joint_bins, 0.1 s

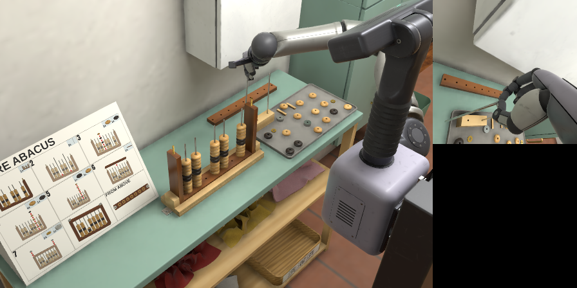R joints 128 42 58 99 -106 -78 90, 572 -185 239, 7 -5 -100, 82 -57 8, 0, tips 14 32 91, 16 44 92, 6 38 53, -8 35 48. Torso joints 721. Base. Camera -266 753 1086, 54 -52 -66, -69 -72 0

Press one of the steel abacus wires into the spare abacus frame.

126 121 132 129 128 131 126 0 128 128 128 128 128 128 128 128 128 128 128 128 129 128 128 128
